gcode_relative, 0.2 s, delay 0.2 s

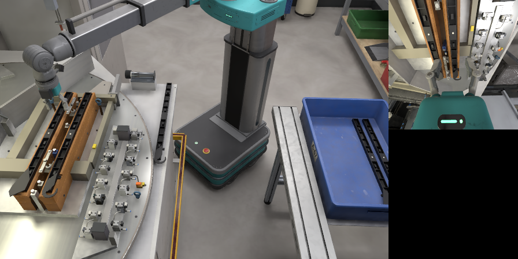R 1001 106 1182, 0 1 -100, -71 71 0, 46. Camera 1220 1041 1930, -47 -52 -72, -74 68 0

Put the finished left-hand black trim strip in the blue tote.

G91 G1 X-0.9 Y-1.1 Z0.0
